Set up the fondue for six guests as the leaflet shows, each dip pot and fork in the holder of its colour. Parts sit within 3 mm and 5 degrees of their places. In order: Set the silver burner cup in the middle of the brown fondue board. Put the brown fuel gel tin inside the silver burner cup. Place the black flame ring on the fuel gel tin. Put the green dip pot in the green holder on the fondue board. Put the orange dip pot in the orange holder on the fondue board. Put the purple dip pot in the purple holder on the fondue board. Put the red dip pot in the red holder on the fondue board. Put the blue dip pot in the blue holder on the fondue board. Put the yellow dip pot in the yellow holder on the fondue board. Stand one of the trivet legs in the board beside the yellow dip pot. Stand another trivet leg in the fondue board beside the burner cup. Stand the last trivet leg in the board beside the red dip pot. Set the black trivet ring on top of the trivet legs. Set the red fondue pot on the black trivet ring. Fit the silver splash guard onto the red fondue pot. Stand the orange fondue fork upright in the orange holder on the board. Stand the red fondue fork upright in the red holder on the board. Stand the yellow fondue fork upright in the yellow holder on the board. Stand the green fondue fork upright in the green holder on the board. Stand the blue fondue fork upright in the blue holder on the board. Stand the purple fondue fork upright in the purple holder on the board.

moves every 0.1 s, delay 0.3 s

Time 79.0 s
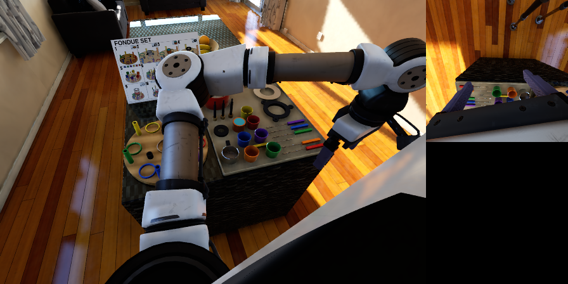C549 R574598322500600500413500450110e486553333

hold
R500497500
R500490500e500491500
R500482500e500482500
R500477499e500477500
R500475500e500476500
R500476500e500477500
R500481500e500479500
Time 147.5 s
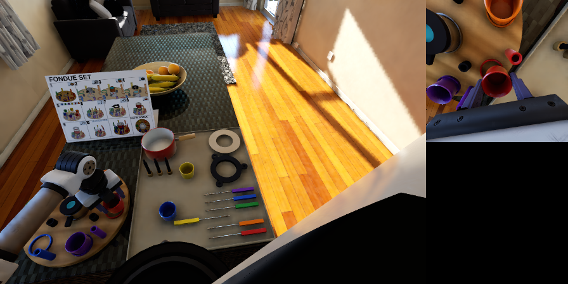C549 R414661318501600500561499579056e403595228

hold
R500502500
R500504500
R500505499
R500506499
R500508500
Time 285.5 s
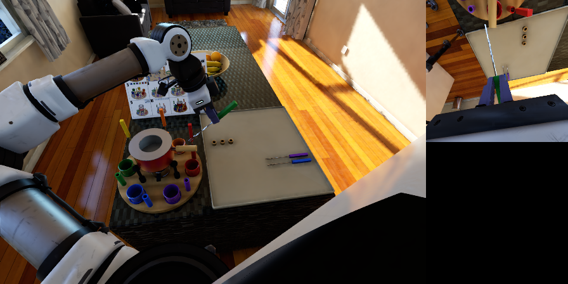C549 R501596353539592505486500599012e414556289

R448495494501500487500e488534468
R447497494501500487500e491534472
R447499494502500487500
R447501494502500487500
R448504494501500487500
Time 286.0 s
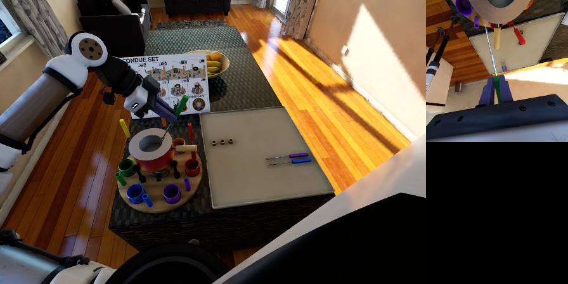C549 R470591350562578508486501599012e403573267

R448507495501500487500
R449510495502500488500
R450514494502500488500
R452520494502500488500
R455526495501500489500
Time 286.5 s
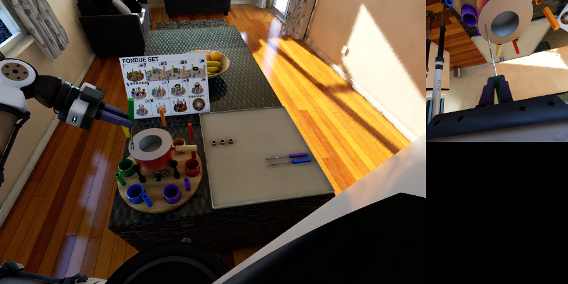C549 R441593347580560511486501599012e401588256

R460533496501500491500
R467539497501500492500e503511508
R477540498500500495500e503509507
R487537499500500498500e503510506
R494529500
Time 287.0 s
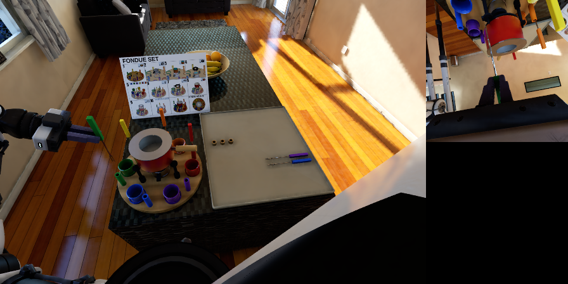C549 R417607344590541512486500599012e403598256

R498520500500500500500
R500510500
R500503500
hold
hold
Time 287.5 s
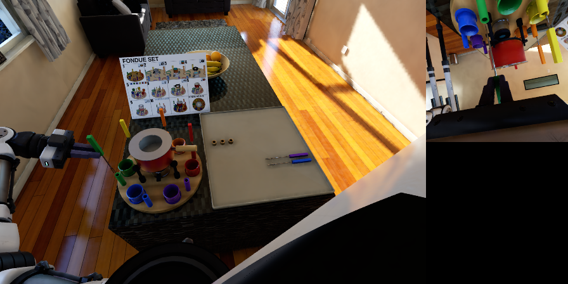C549 R411623343592537512486501599012e405603259

R501501501
R502502501500500499500
R502504501
R500507501
R500515501
R500522500
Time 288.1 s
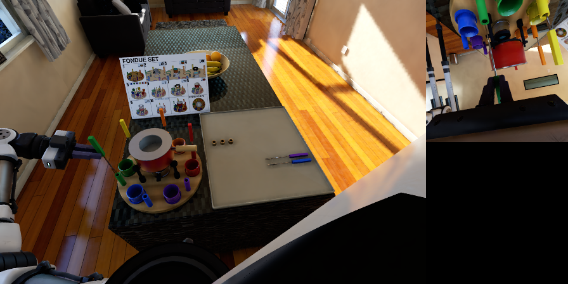C549 R412623343592537512486501599012e405604259

R500526498501500500500
R500527497
R501527497502500501500
R501525497502500501500
R500517497
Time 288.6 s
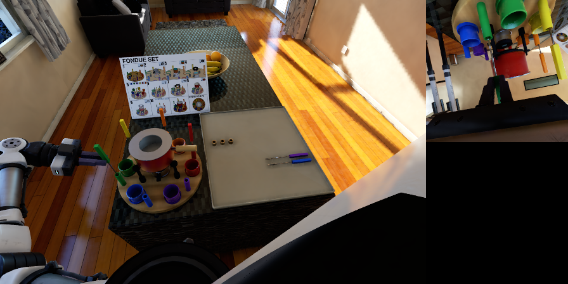C549 R412634343592536513487500599012e406608260

R499508499
hold
hold
R500500500500500500513
hold
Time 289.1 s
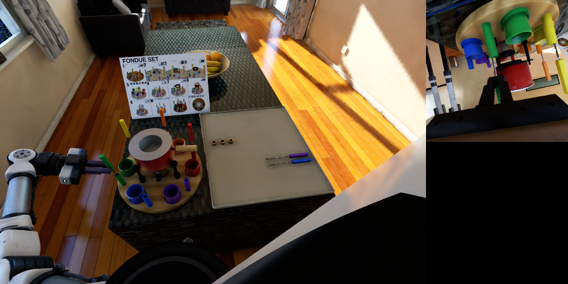C549 R412643342592537514486498599012e408612259

hold
hold
hold
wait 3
R492497499
R482492497
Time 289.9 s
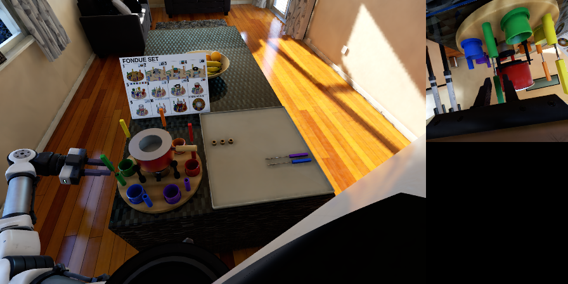C549 R412643342592537514486498599025e408612259

R474486496
R472480496
R483468496500500502500e492474501
R500456495500500504500e488474483
R517456493499500507500e490480467
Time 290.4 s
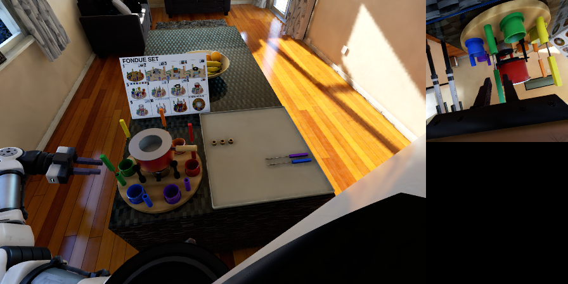C549 R404638341592536514486498599025e407608262

R530464493499500509496
R540474492499500511500
R546483491499500512500
R549490491499500513500
R550496492498500513500
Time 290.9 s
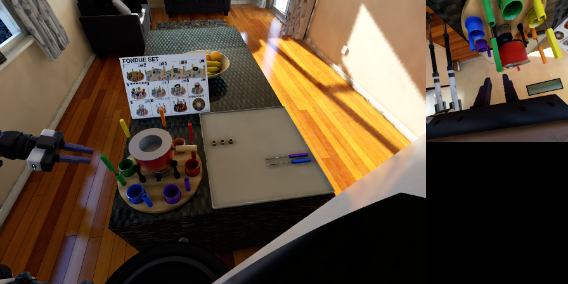C549 R410618338587548513487497599025e402597253

R550502492498500513500
R550506492499500513500
R550508493499500513500
R549511493498500512500
R542514493499500510500
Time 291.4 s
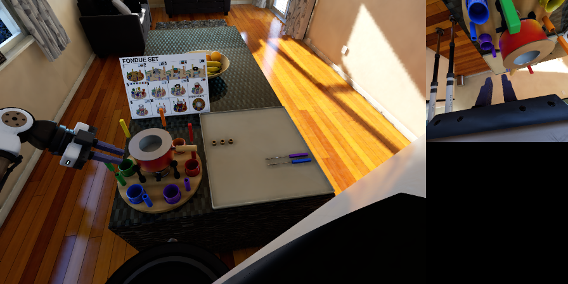C549 R436615333572568511488497599021e401591238

R534514495499500508500e499496504
R523513497499500506500
R513512498500500503500
R505507499500500501500
hold
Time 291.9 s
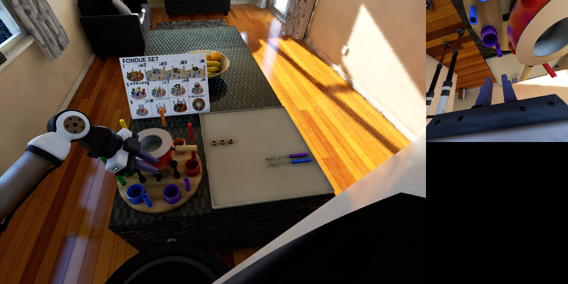C549 R459622329558581510488496599021e401585237

R500500500
hold
B500499500
B498495500
B495488500
B492480500
B489472500
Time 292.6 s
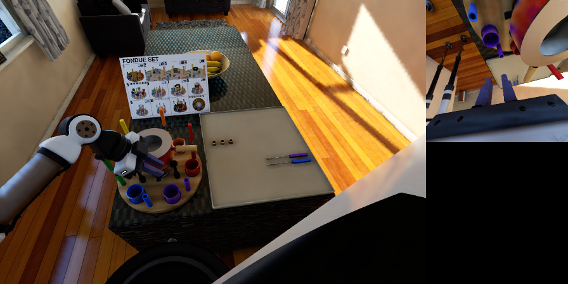C549 R461624329556582510488496599021e401586238

B486467500
B485464500
B485463499
B485464499
B486467500
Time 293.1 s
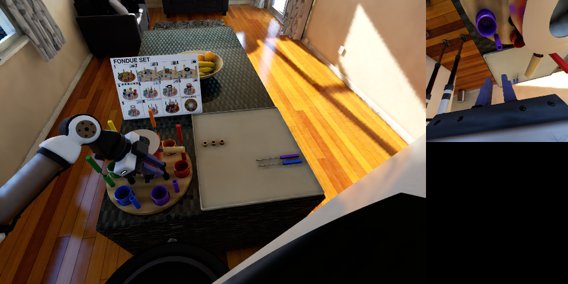C549 R461624329556582510488496599021e401586237

B489472500
B492479500
B495487500
hold
hold
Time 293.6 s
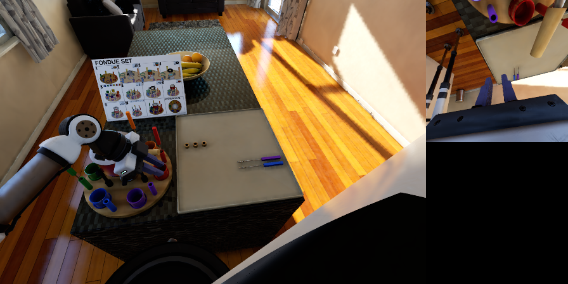C549 R461624329556582510488496599021e400586238

hold
hold
hold
hold
hold
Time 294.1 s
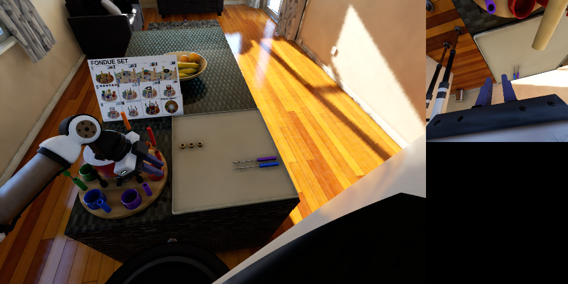C549 R461624329556582510488496599021e401585238

R507504503500500503500
R515508506499500506500
R524512510498500510500
R530516513498500513500
R536519515498500516500e502477553
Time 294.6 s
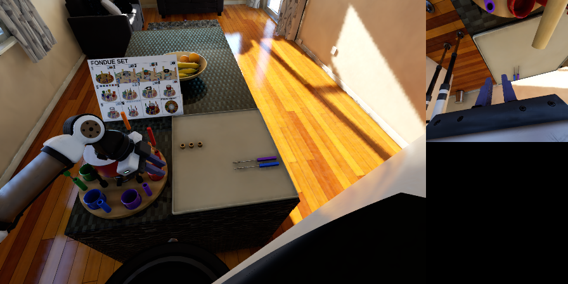C549 R463625330554584509489496599021e401585239

R539521516498499517500
R541521517498499518500
R541521517498500518500
R541519517498500518500
R540519516498499517500
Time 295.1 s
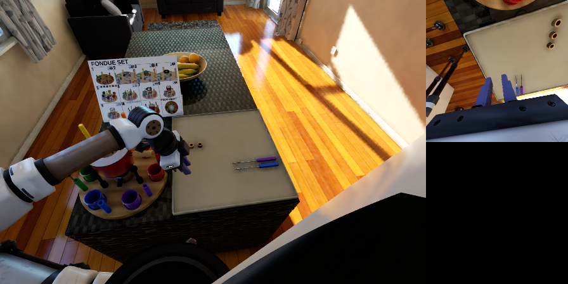C549 R481636337529596506489497599021e402575264

R541519517498499517500
R539518516498499517500
R531514512499500513500e548503545
R522510509499500509500e527536527
R517507507499500507500
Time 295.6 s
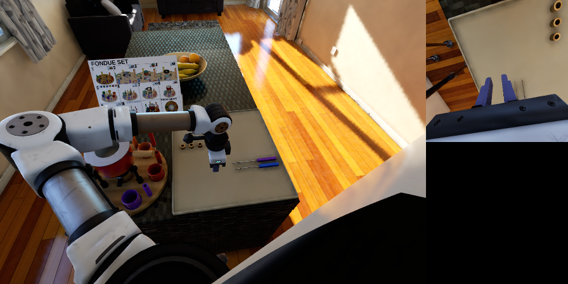C549 R503647346496600501489498599021e423565305

R516508507499500507500
R519509508499500509500
R528512512498499512500e543607512
R536518515497499515500e563587515
R540521516497499518500e576532521
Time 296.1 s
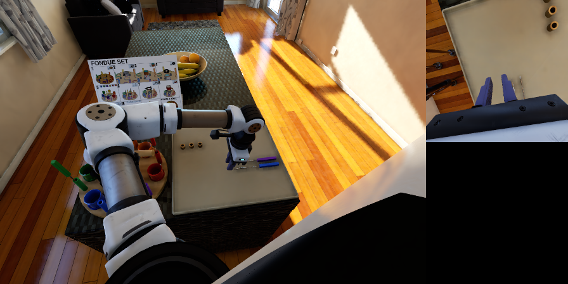C549 R515652351478597500489498599021e442574322

R542517516498500519500e578496522
R542516516498500518500e581481518
R541517516498499517500e583476510
R537515515498499515500e582479501
R531511512499500512500e572488493
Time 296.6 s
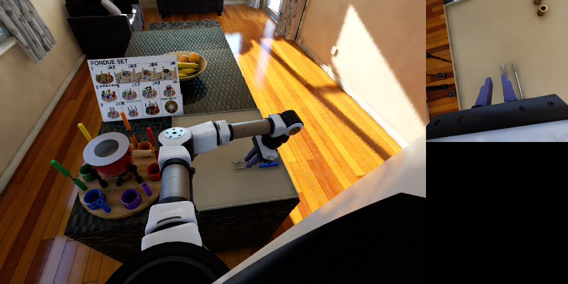C549 R535660359450586494488500599021e475601332

R522507509499500508500e554494490
R514505506499500505500e536497490
R507502504500500502500
hold
hold
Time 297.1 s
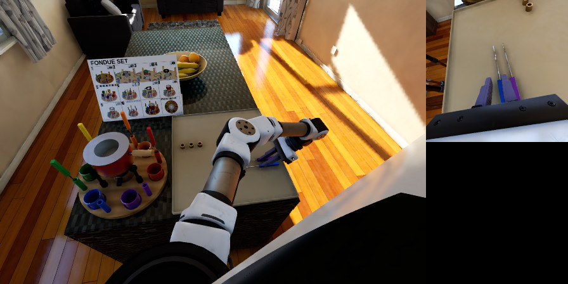C549 R551667365431572490486501599021e515593332

R499501500
R499502500
R497504501500501500500e501497501
R497506501e501496500
R499507501e503499499
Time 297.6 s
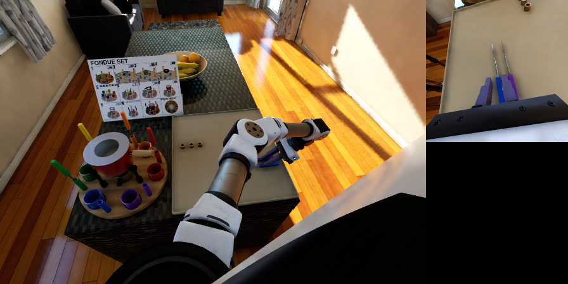C549 R552667366430571490487500599021e520593330

R500510500
R500512500
R500510500
R500506500
hold
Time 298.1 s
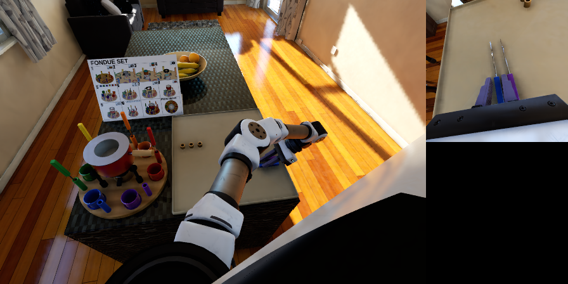C549 R551671366430571491487500599021e521593330

hold
R500500500500500500479
hold
hold
hold
hold
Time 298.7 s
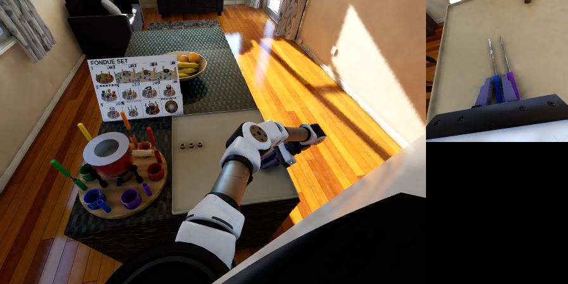C549 R551674366430571491487500599021e522594329

hold
R500491500
R500480500500500499500
R497469499500500498500e488471509
R493462497500500498500e483458509
R486456495500500496500
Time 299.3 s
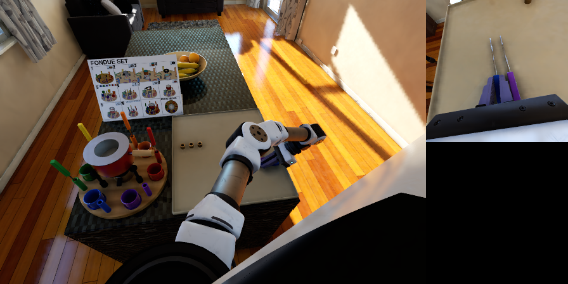C549 R551673366430571491487500599012e521594329

R479456492501499494500e464443507
R471459490501499491500e455442504
R466463488500499490500e444451499
R462468487500500489500
R460472486501500488500
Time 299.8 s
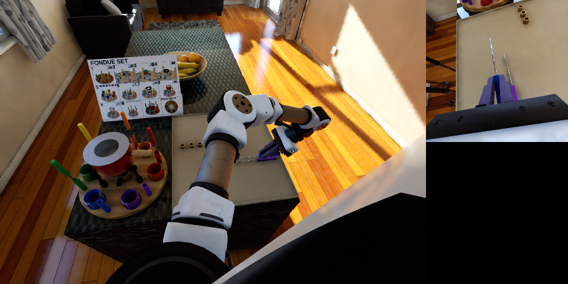C549 R547654365434575492488500599012e508571334

R458476486501499487500e428477485
R456479485501499486500
R455482486502500486500
R455483485502500487500e427497467
R454485485501500486500e427505461
